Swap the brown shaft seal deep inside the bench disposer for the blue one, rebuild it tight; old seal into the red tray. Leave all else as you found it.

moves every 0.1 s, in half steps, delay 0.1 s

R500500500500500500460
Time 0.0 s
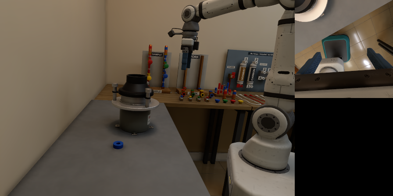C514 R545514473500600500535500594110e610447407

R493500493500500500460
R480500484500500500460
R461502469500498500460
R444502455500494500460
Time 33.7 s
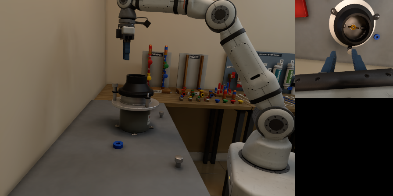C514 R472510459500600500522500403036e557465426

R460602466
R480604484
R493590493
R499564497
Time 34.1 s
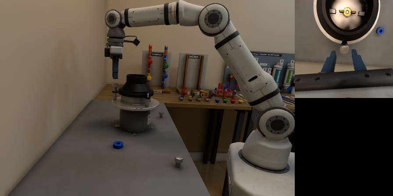C514 R466529454500600500522500402036e554467425

R500540500
R502518501
hold
hold
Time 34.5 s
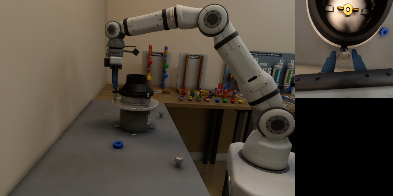C514 R466536454500600500522500402036e553468425

hold
R500500500500500500464
hold
hold
hold
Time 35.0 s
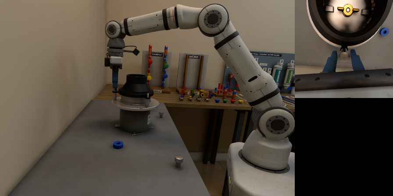C514 R466536454500600500522500402025e553468425

hold
hold
R500500500500494500500
R500500500500462500500
R500500500500426500500
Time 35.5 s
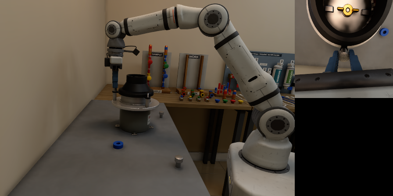C514 R466536454500600500523500403024e553468425

R500500500500408500500
R500500500500404500500
R500500500500404500500
R500500500500406500500
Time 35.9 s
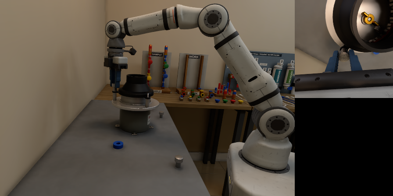C514 R466536454500600500575500434024e553468425

R500498500500406500500
R500498500500410500500
R500498500500442500500
hold
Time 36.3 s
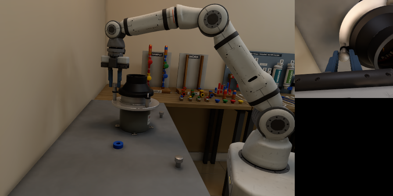C514 R466536454500600500600500502024e553468425

hold
hold
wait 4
R500496500500500500511
hold
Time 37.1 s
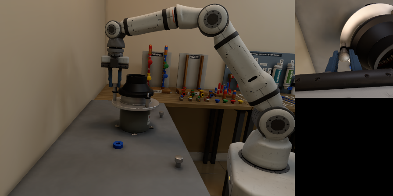C514 R466536454500600500600500505024e553468425

R500494500
R499498504
R492500519
R479504531
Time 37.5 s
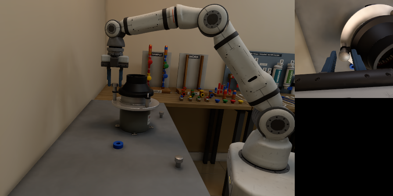C514 R466536455500600500600500505035e553468425

R463504523
R449504504
R456504475
R482502456
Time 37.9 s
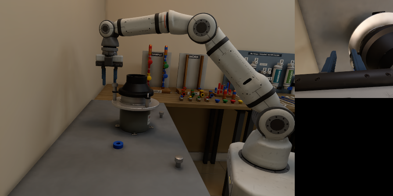C514 R458536459501600500600499506036e546474428

R501502445
R516502448
R536502472
R555502494
